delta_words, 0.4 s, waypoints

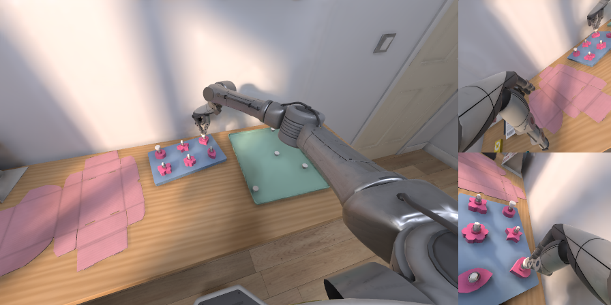R -127 503 672, 0 100 1, -97 -1 25, 0, tips 17 43 134, 18 56 136, 7 47 76, -11 44 67. L -566 271 109, 0 100 0, 26 0 -97, 104, tips 9 10 133, 25 -112 135, 7 -113 135, -11 -113 131. Base. Head -15 44. Camera 596, 0 70 72, 100 0 0

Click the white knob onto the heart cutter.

R right 2 up 2 away 1 tipaway 0 open 1t501512496i502486495m500500496r500501496 L left 1 down 1 away 4 tipaway 0 B500500500
